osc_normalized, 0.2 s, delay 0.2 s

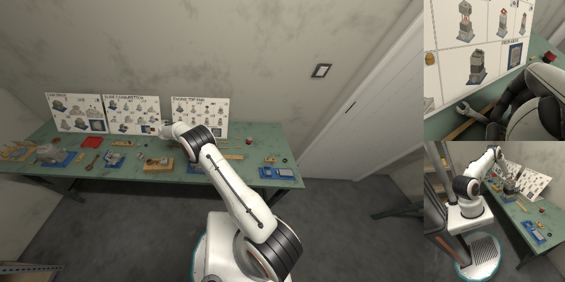R 686 343 806, 15 0 -99, 43 -90 6, 0, tips 25 52 154, 26 77 156, 9 62 99, -14 57 89, -29 56 80. Base. Head 3 49. Camera 19 163 1632, 65 3 -76, 5 -100 0

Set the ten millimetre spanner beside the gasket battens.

[0.000, 0.001, 0.022, 0.000, 0.000, 0.000, 1.00, 0.000, 0.000, 0.000, 0.000, 0.000, 0.000, 0.001, 0.003, -0.016, 0.003, 0.003, -0.009, -0.001, 0.006, -0.011, 0.000, 0.000, 0.000, 0.000, 0.000]
